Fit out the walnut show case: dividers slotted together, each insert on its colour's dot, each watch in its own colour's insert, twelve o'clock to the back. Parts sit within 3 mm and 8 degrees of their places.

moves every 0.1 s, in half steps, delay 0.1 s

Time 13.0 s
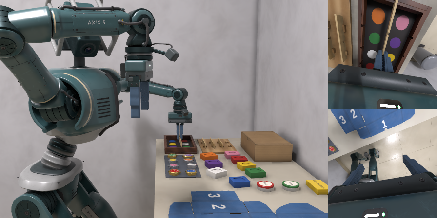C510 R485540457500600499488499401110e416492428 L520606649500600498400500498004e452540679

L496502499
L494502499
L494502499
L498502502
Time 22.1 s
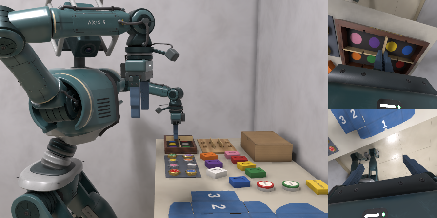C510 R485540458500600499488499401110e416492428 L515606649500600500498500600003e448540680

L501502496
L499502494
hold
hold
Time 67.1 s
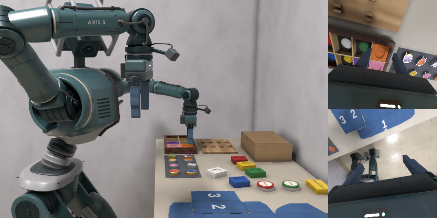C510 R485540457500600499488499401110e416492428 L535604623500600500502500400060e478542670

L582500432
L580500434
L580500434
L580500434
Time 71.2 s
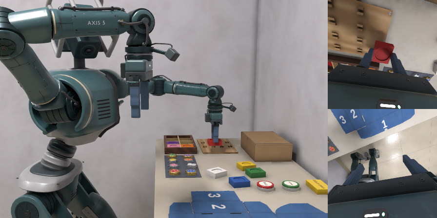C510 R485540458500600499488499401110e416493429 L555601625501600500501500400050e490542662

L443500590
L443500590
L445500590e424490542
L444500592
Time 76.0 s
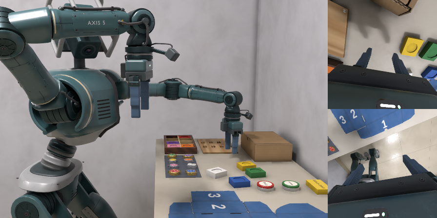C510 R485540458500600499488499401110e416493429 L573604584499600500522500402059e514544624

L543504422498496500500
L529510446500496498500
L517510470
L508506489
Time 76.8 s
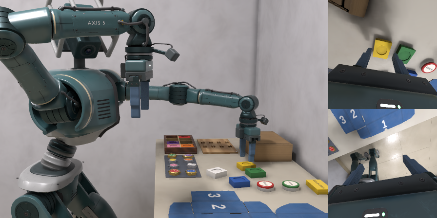C510 R485540458500600499488499401110e416493429 L582606568500600500525500403059e517546605

L500508502
L500518502
L500522502
L500522500
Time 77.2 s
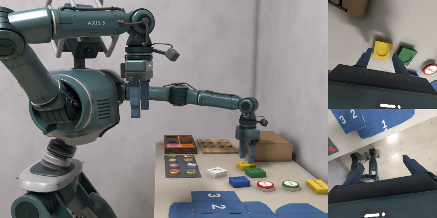C510 R485540458500600499488499401110e416493429 L582608568500600500525500403059e517547605

L500518500
L500512500
hold
L500502500
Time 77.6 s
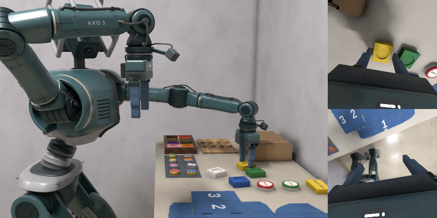C510 R485540458500600499488499401110e416493429 L582611568500600500525500403059e516549605

L500500500500500500487
hold
hold
hold
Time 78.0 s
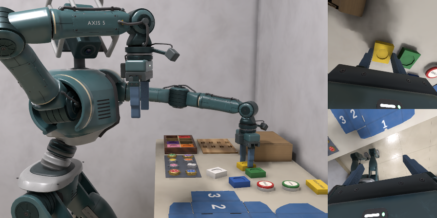C510 R485540458500600499488499401110e416493429 L582611568500600500525500403050e516549605

L500496502
L497476504500502500494e500480510
L492454511
L472450536500504500500
L451460563500506500500
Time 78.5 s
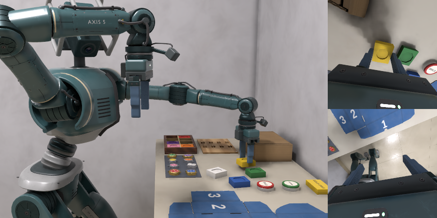C510 R485540457500600499488499401110e416492428 L580605570500600500524500403050e516544613

L438476579500506500500
L431492586500506502500
L429500586500506502500e451494612
L429500588500506502500e447490601
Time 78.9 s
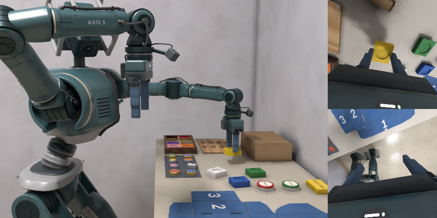C510 R485540457500600499488499401110e416492428 L566601587501600500520500402050e508542639

L429500588500508502500
L431500588500508502500
L431502588502506502500
L431502586502506502500
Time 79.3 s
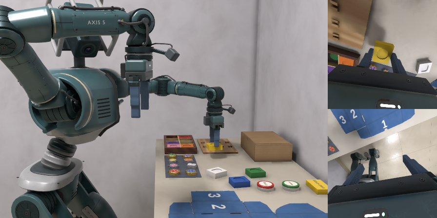C510 R485540458500600499488499401110e416492428 L551601606501600500514500401050e493542659

L431502586500506502500
L431500586500506500500
L432500584500506500500
L432500584500506502500
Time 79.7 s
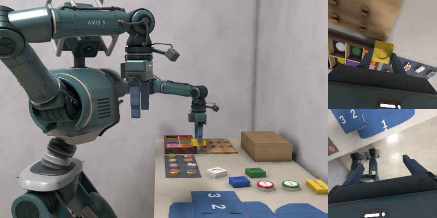C510 R485540458500600499488499401110e416492428 L536601625501600500510500400050e474541672

L431500586502506502500
L431500586502508500500
L434500582500508500500
L439502577500506500500
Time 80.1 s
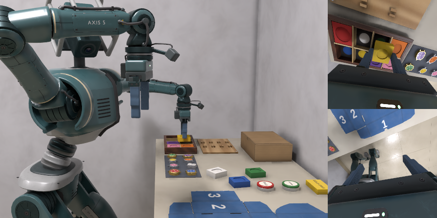C510 R485540458500600499488499401110e416492428 L520601644500600500504500400050e452540679

L452506559
L470508538500502502500
L485506518
hold
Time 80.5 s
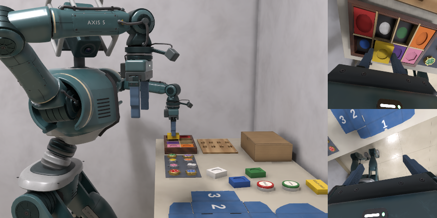C510 R485540457500600499488499401110e416492428 L511602655500600500502500400050e441539680

L500500500
hold
hold
L500510500
L500518502502500500500
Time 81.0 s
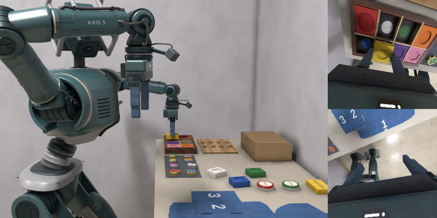C510 R485540458500600499488499401110e416492428 L511602655500600500502500400050e441539680

L500522502
L500524500
L500520500
L500512498
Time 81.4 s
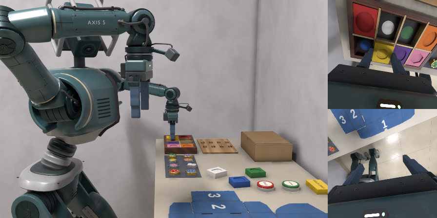C510 R485540457500600499488499401110e416492428 L511607655500600501502501400050e442539680

hold
hold
hold
L500502500500500500510
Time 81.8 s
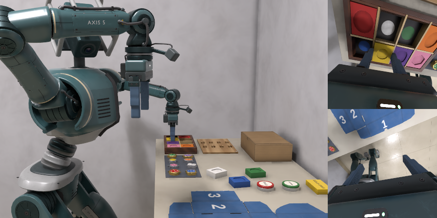C510 R485540457500600499488499401110e416492428 L511608655499600501502501400050e443539680

L500500500500500500506
L500502500
hold
L503494494500498500503
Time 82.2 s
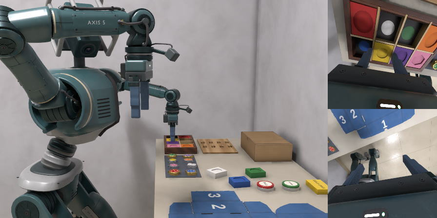C510 R485540457500600499488499401110e416492428 L511608655500600501502501400056e442539680

L507478481500496500500
L515474456500494500500
L526484427500490500500
L533494408500486500500
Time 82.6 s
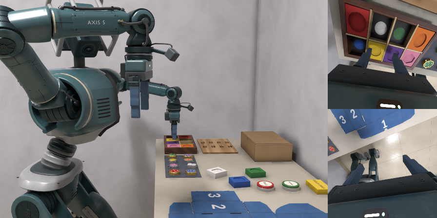C510 R485540458500600499488499401110e416492428 L514604646500600500507500400059e449540680

L536498401500484500500
Re502500500 L534500400500486500500e589506476
L536500401500486500500e592502468
L536500401500484498500e591500462
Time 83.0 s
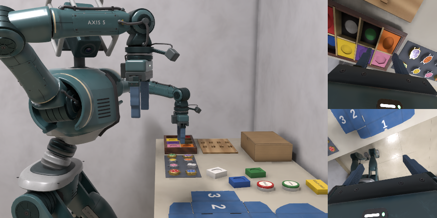C510 R485540458500600499488499401110e416492428 L521604627499600501517501401059e464541677

L534500400498484500500
L536500401498486500500
L536500401500486500500
L534500400500486500500
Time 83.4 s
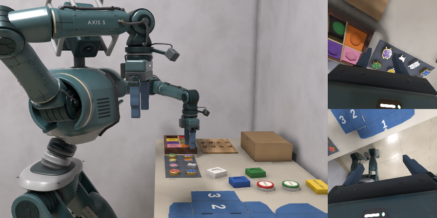C510 R485540458500600499488499401110e416492428 L530604604499600501528501404059e484542666

L534500400498486500500
L536500401498486498500
L536500401498484498500e562500417
L535500398498484500500e557496412
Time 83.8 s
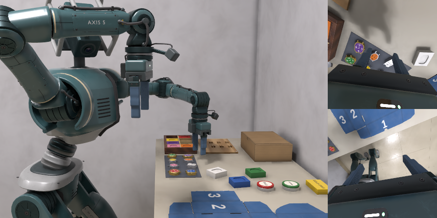C510 R485540458500600499488499401110e416492428 L539604580500600500540500408059e504544645

L537498399500486500500
L536498401500486500500
L534500406498486498500
L527504421498488498500
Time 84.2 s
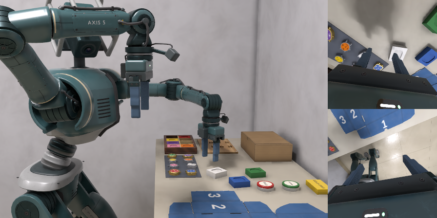C510 R485540457500600499488499401110e416492428 L547604558500600500550500413059e514544625

L519508444500492498500
L511510469
L506506489
L502500498498500500500
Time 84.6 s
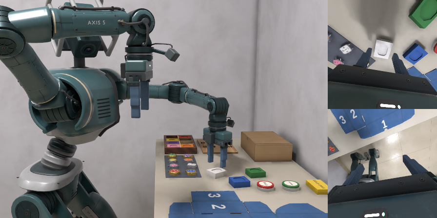C510 R485540457500600499488499401110e416492428 L550606550500600501553500415059e516545616

hold
L500500502
hold
hold
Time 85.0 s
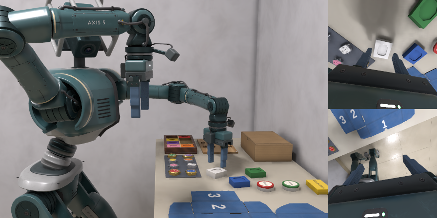C510 R485540458500600499488499401110e416492428 L550605550500600500553500415059e516546616

hold
L500510500
L500518500
L500524500
L500524500
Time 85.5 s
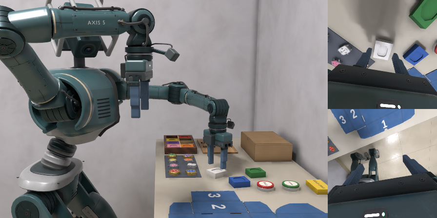C510 R485540458500600499488499401110e416492428 L550608550500600500553500415059e515547616

L500518500
L500512500
hold
hold
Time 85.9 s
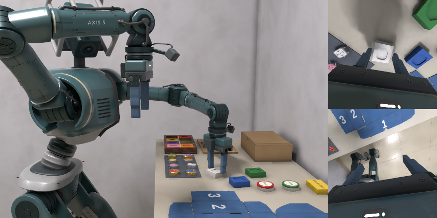C510 R485540457500600499488499401110e416492428 L550612550500600500553500415059e515549616

L500500500500500500487
hold
hold
hold
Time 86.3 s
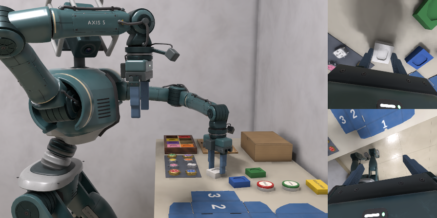C510 R485540458500600499488499401110e416492428 L550612550500600500553500415050e515549616

L500496500
L499476504500502500494
L498456514500504500500e499470518
L491450543500510500500
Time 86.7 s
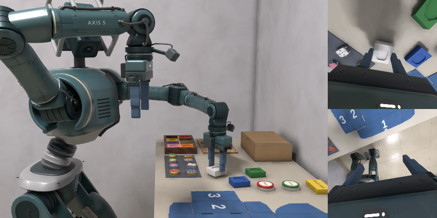C510 R485540457500600499488499401110e416492428 L550607551500600500552499415050e515546618

L484458572500514500500
L481476592500514502500
L479492602502514502500
L479498604502514500500
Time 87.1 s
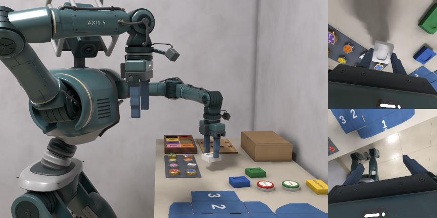C510 R485540458500600499488499401110e416492428 L545601570500600500543500410050e510543636

L479500604500514500500e451490587
L477500604500514500500
L477500604502516500500
L479500604502516502500
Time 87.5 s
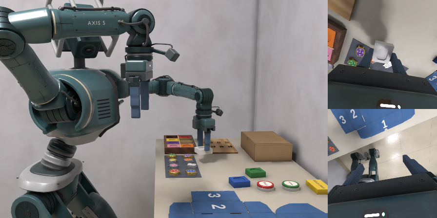C510 R485540458500600499488499401110e416493429 L541601590501600500533499406050e501542650

L479500604500514502500
L479500604500514500500
L477500604500514500500
L479500604502514500500
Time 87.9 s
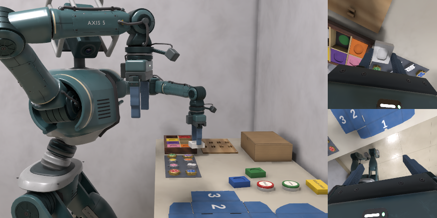C510 R485540458500600499488499401110e416493429 L535601616500600499521499402050e481542668

L479500602502514500500e428490541
L479500604500516500500
L479500604500516500500
L480502600502514500500
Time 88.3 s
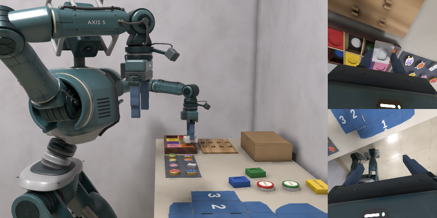C510 R485540457500600499488499401110e416492428 L531601636500600499511499401050e469541674

L481500592502512500500
L484504572500510500500
L490508547500508500500
L496506522
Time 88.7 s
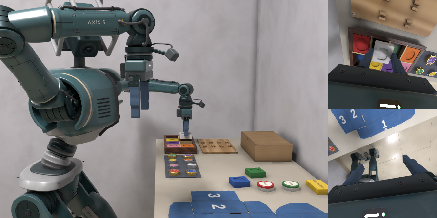C510 R485540458500600499488499401110e416492428 L527602655500600500502500400050e456540679

hold
L500500500
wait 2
L502510500
L502520500
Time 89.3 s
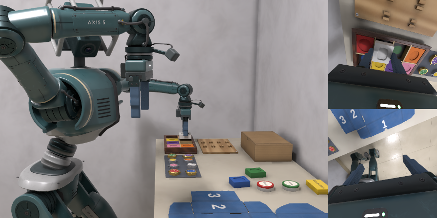C510 R485540457500600499488499401110e416492428 L527602656500600500501500400050e456540679

L502524498
L500522498
L500518500
L500512500
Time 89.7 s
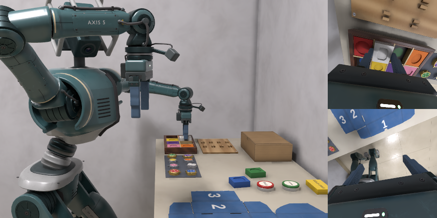C510 R485540457500600499488499401110e416492428 L527607656500600500501500400050e457541678

L500506500
L500502500502500500500
hold
hold
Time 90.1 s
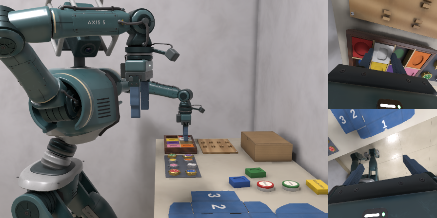C510 R485540457500600499488499401110e416492428 L527608655500600501501501400050e457541678

hold
L500500500500500500510
L500500500500500500506
hold
